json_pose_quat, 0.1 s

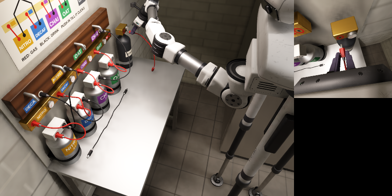R 854 -448 293, 55 -2 -83, -4 -100 0, 17. Base. Camera 356 671 987, 25 -64 -73, -95 -32 -4
{"arm": {"position": [0.854, -0.448, 0.293], "rotation": [0.004, 0.957, -0.019, 0.289], "gripper": 0.017}, "base": [0.000, 0.000, 0.000]}

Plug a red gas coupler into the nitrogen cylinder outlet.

{"arm": {"position": [0.858, -0.446, 0.292], "rotation": [-0.002, 0.958, -0.004, 0.288], "gripper": 0.000}}
